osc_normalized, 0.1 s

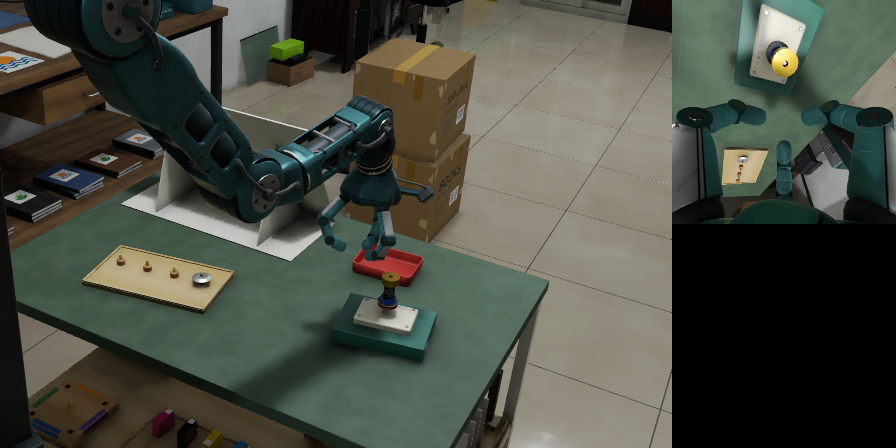R 571 61 153, -22 -7 -97, -92 -31 23, 44, tips 0 -31 136, 26 15 136, -26 15 136. Base. Camera -338 -778 871, 63 62 -47, 73 -68 7

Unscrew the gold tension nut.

[0.000, 0.000, 0.000, 0.000, 0.000, 0.000, 0.40, 0.000, 0.000, 0.000, 0.000, 0.000, 0.000, 0.000, 0.000, 0.000, 0.082, -0.001, -0.054]
